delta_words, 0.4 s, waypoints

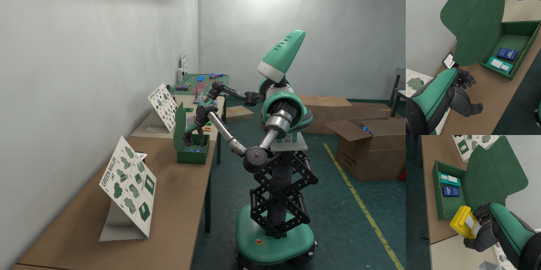R 14 651 1697, -4 99 14, -78 5 -62, 52, tips 15 14 124, 21 81 125, 4 81 126, -12 77 122, -28 76 109. L -38 640 1297, 12 99 -8, 82 -14 -56, 53, tips 15 -13 124, 21 -81 126, 4 -81 125, -13 -81 121, -28 -83 110. Base. Camera 824, 0 41 91, 100 0 0

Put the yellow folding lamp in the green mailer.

R left 11 down 9 near 49 tipaway 4 ccw 23 tipleft 8 close 15t501529494i500483498m500491498r501497500l500500500 L down 1 open 1t501500500i500500500m500500500r500500500l500501500 B500500500
